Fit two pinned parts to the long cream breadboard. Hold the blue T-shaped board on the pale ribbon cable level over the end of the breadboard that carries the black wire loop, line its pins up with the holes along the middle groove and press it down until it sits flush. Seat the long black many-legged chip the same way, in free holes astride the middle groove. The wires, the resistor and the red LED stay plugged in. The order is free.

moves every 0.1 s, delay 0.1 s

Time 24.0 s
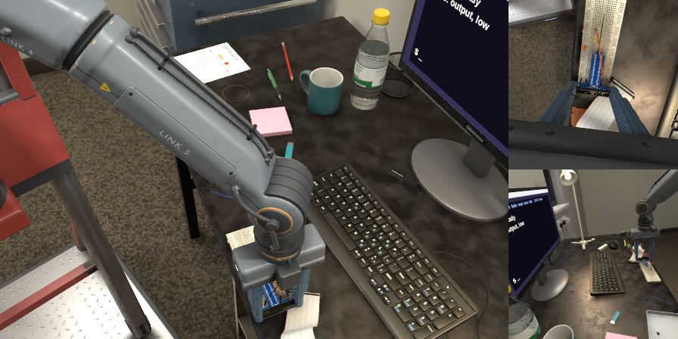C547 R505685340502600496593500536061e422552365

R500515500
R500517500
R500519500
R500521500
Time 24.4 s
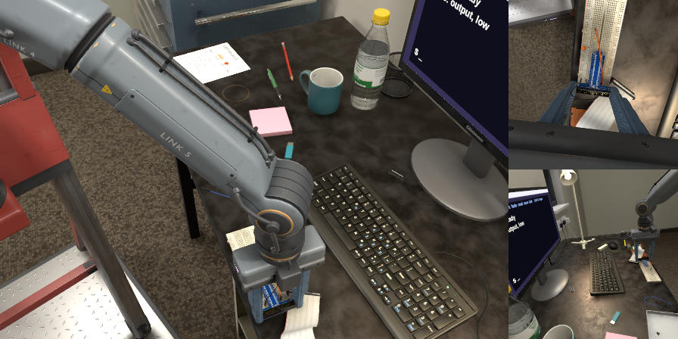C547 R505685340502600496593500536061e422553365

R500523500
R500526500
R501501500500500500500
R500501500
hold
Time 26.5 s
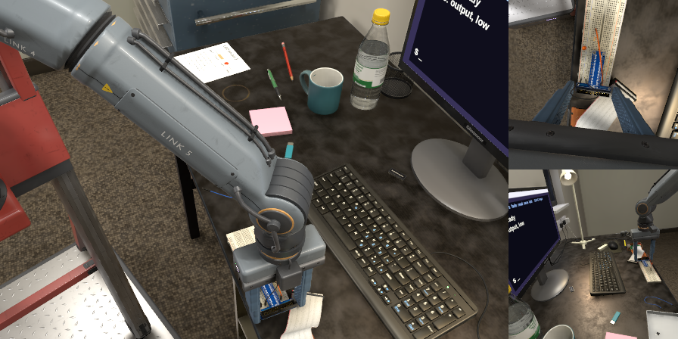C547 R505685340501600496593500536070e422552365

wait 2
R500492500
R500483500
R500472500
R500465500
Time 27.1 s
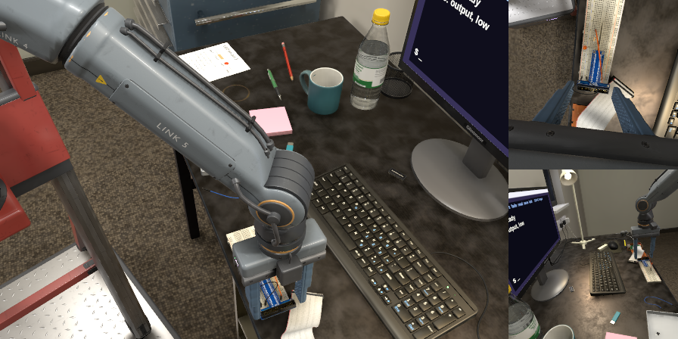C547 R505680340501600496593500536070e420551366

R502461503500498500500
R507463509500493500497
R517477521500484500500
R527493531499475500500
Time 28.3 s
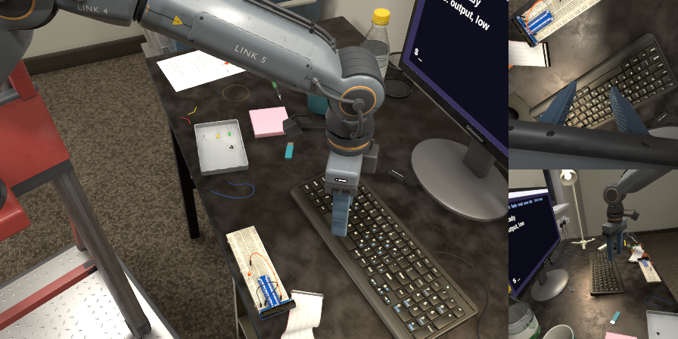C547 R536665375508600497522501597058e430557379

R533503538501471498497
R532503538501470498500
R532503538501470498500
R532503539501471498497
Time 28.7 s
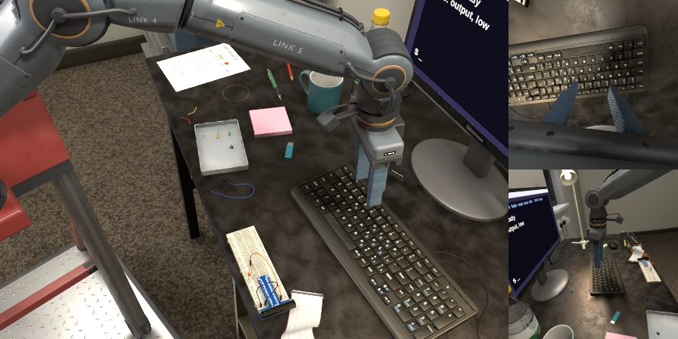C547 R551666392510599502477501597055e440566385

R532503538501471498500
R532504538501471498500
R530510534501475499500
R526518531501481499500
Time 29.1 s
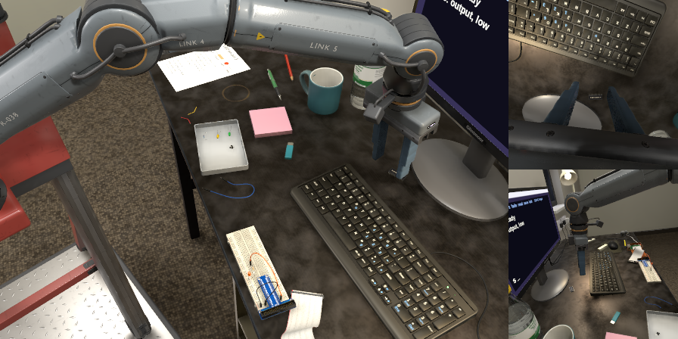C547 R565668409510599507438501578052e452582391

R520525523501490499500
R514527517501496499500
R509522510
R506515506
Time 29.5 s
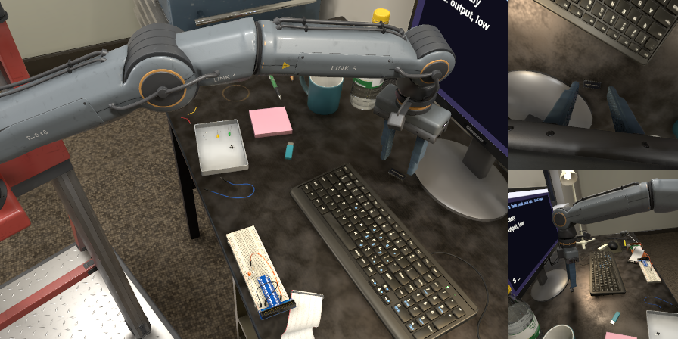C547 R572679419509599510427500568052e461602396

R504507503
hold
R500499500
hold
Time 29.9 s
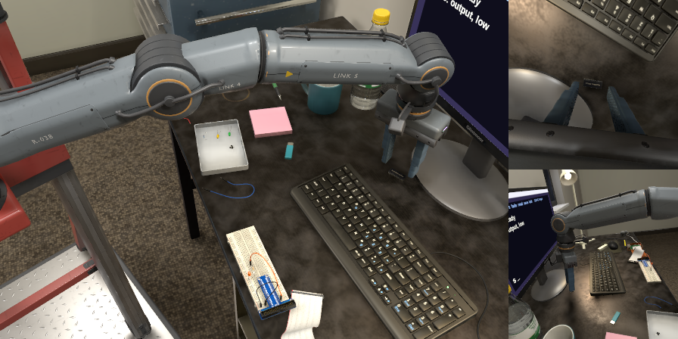C547 R574682420510599510427500569052e463607397

R500501499500500500497
R500505499500500500497
R500510498
R500512498
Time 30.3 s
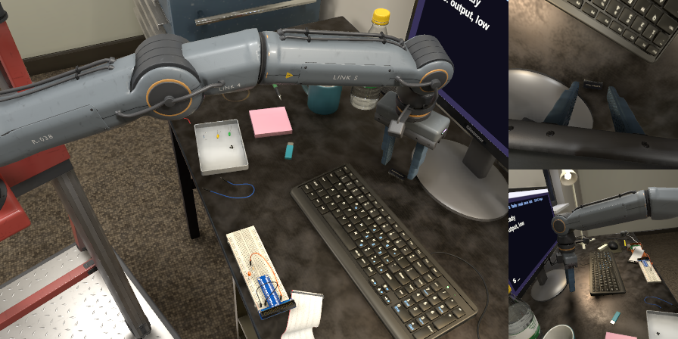C547 R574683419509599510427500569052e463607397

R500510499500500500497
R500506500
hold
hold
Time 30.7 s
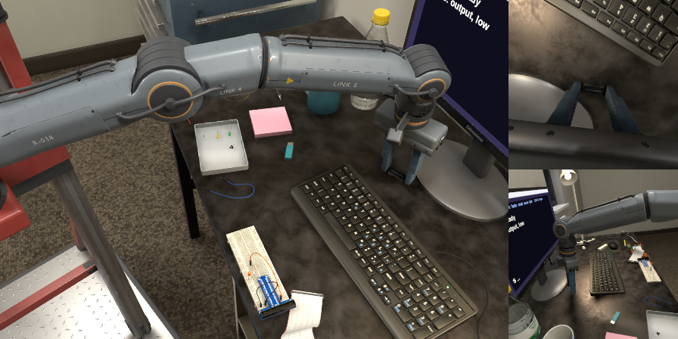C547 R574687419509599510427500569047e463608396

R500500500500500500497
R500500500500500500496
hold
R500500500500500500497
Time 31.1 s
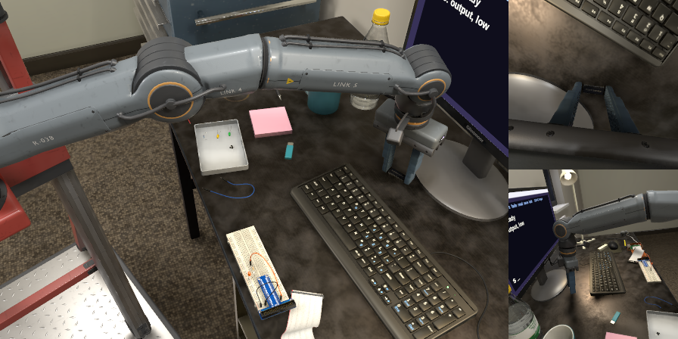C547 R574687419509599510427500569043e463608396

hold
R499500500500500500497
hold
R500499500500500500497
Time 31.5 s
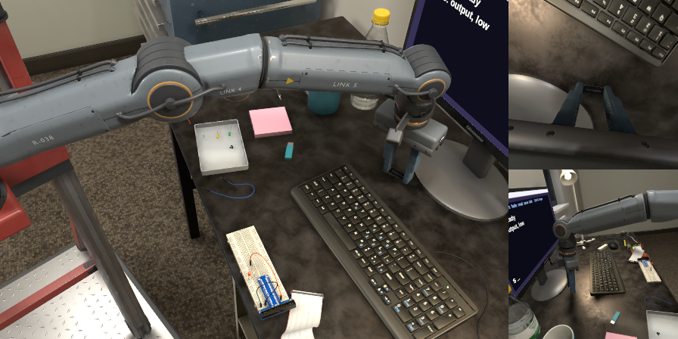C547 R574687419509599510427500569037e463608396

hold
hold
R500500500500500500496
R500500500500500500508
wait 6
R500492500
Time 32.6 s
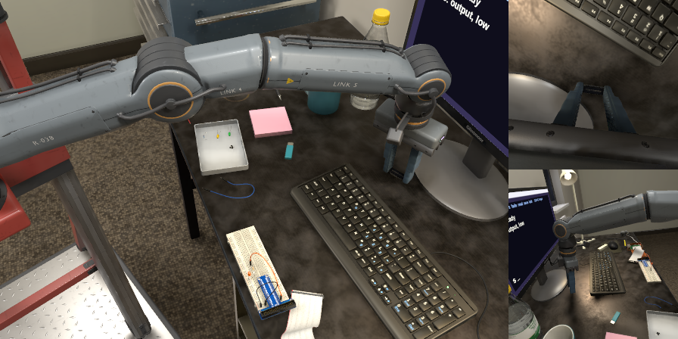C547 R574687419509599510427500569037e463608396

R499482499
R493475496500501500500
R486474492500503500500
R476481487500504500500
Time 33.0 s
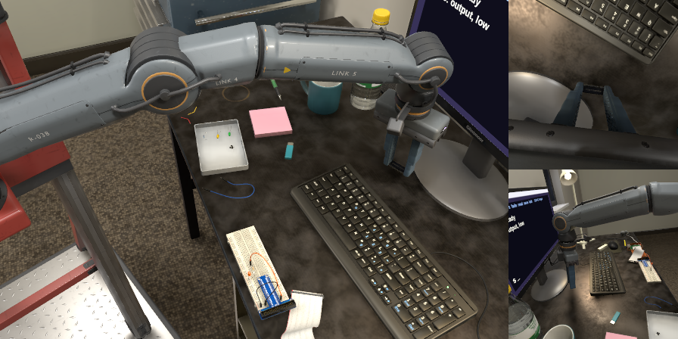C547 R572679418510599510428500569037e462603396

R467493482500505500500
R460499478500506500500
R456499476500507500500
R453500475499507501500
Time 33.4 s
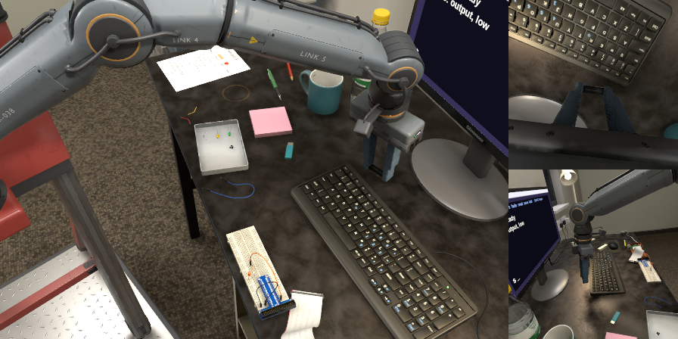C547 R557676410512599509434501575037e450579392

R452500474499507501500
R452501474500507501500
R453500474500507501500
R453501474500507502500
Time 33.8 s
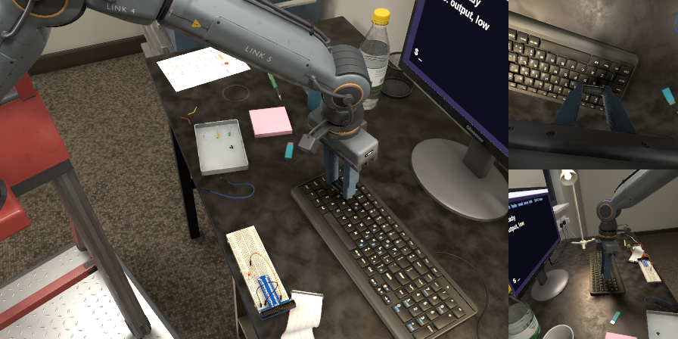C547 R536676398513599508443501582037e435561387

R453502474500507501500
R453503474499507501500
R453504475499507501500
R454505474500507501500
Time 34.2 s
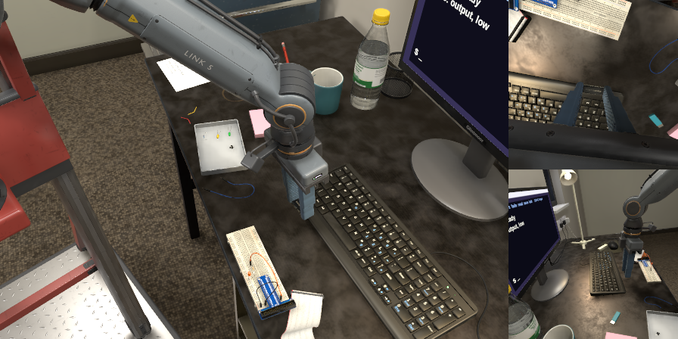C547 R516677387513599506452501588037e420550382

R454505474500507501500
R458506477500507501500
R464507480499506501500
R476509486
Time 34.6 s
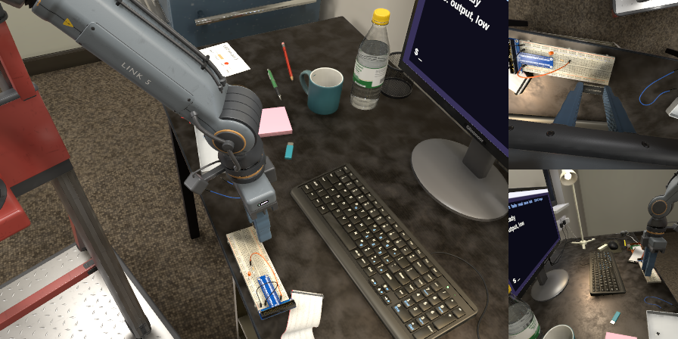C547 R496680376514599505462500592037e407543378

R489512494500501500500
R497511498
R500505500
hold
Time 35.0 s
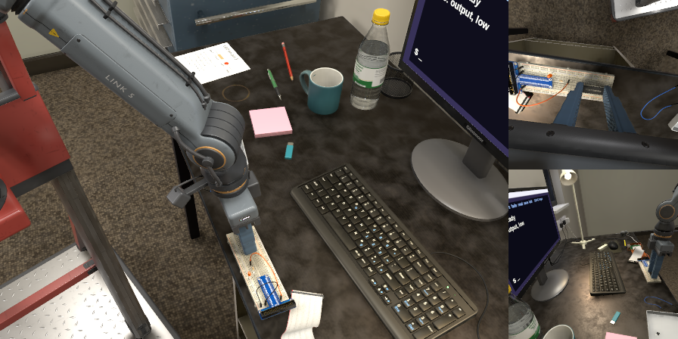C547 R492684374513599505464500593037e405542377

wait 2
R501501500
R502502501
R501502501
R500501500
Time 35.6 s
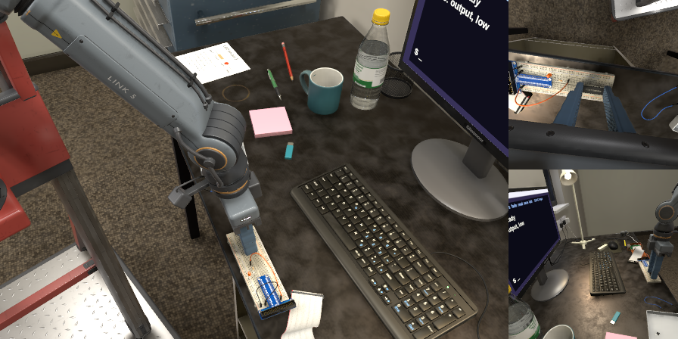C547 R492685374513599505464500593037e406542377

R500502500
R500503500
hold
hold
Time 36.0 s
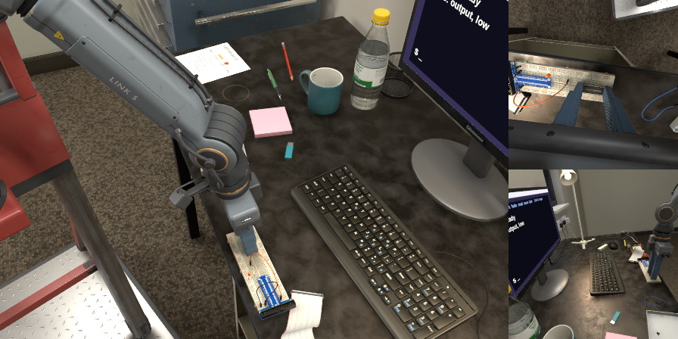C547 R492685374513599505463500593037e407542377

R500501500500500500505
R500503500
R500506500
R500508500
R500510500
R500511500
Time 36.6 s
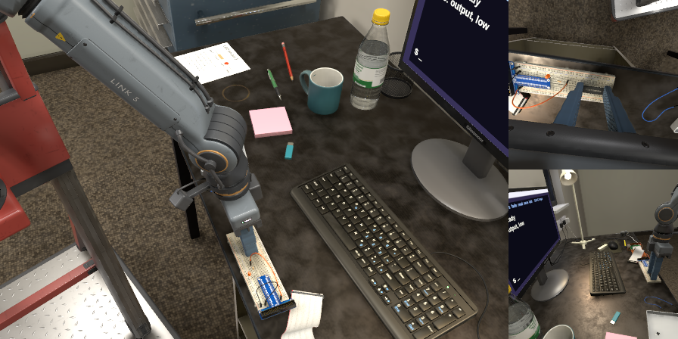C547 R492686374513599505463500593037e407543377

R500514500
R500516500
R500519500
R500521500
R500524500
R501501500500500500500
R500501500
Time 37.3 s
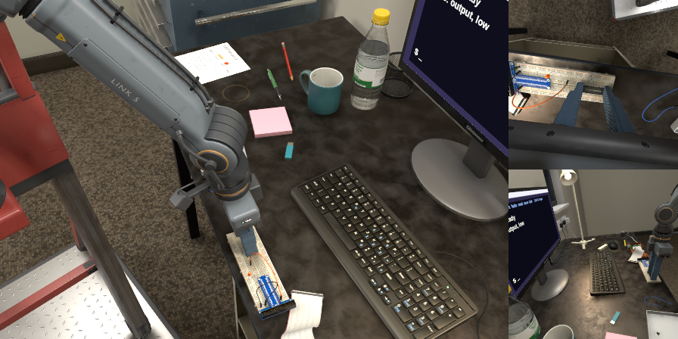C547 R492686374513599505463500593037e408543377

hold
hold
R500501500
hold
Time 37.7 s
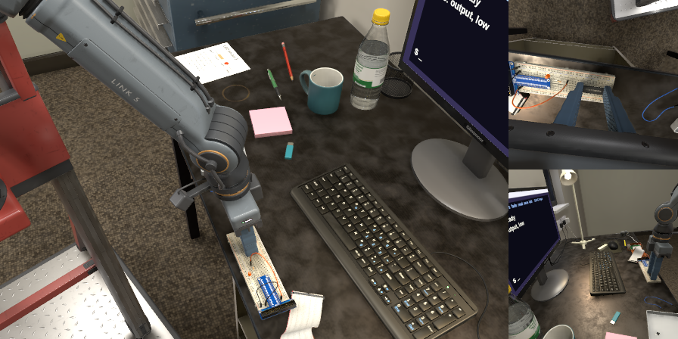C547 R492686374513599505464500593037e407543377

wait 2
R500500500
R500499500500500500510
R499499500500500500507
hold
R500499500
hold
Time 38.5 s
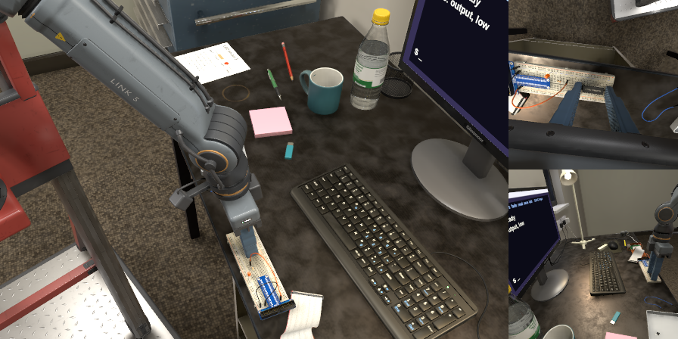C547 R492686374513599505464500593043e407543377

hold
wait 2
R500493500
R500484500
R500474500
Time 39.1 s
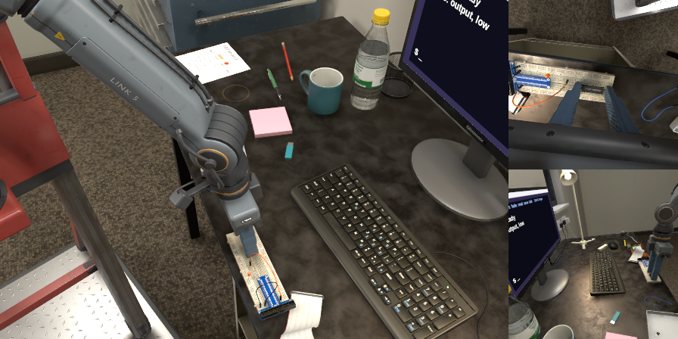C547 R492685374513599505464500593044e406542377

R501467500
R500464500
R500467500
R500475500
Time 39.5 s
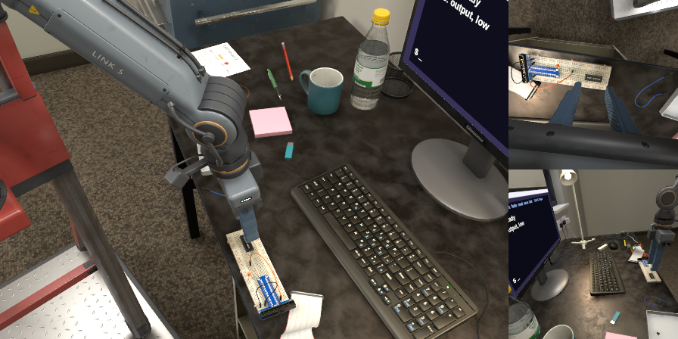C547 R492671374513599505464500593044e398539378

R500484500
R500492500
hold
hold
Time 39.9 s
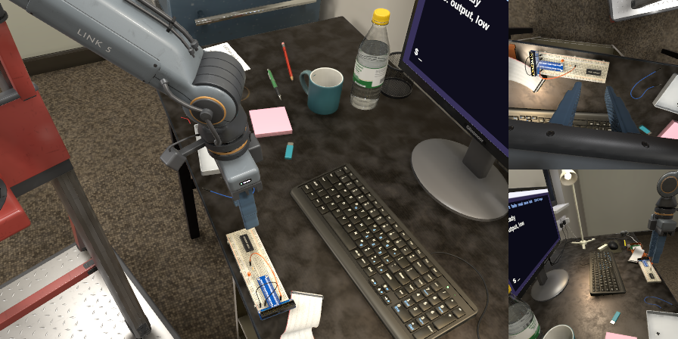C547 R492663374513599505464500593044e393538378

hold
hold
hold
hold
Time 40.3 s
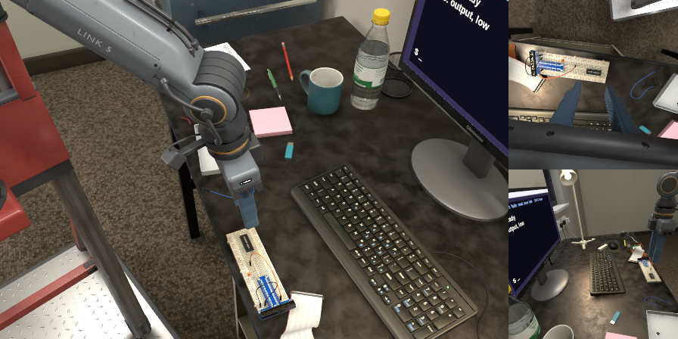C547 R492663374513599505464500593044e393538378

hold
hold
hold
hold
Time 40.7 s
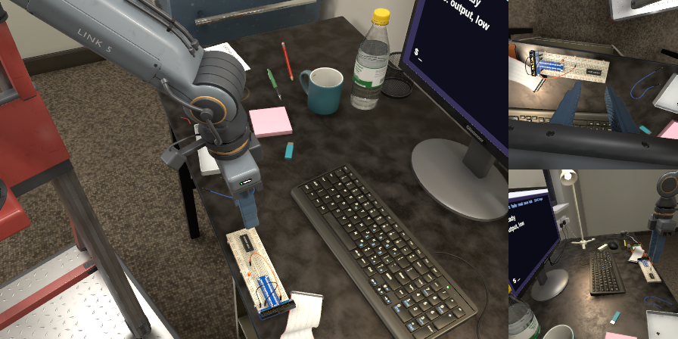C547 R492663374513599505464500593044e394538378

done
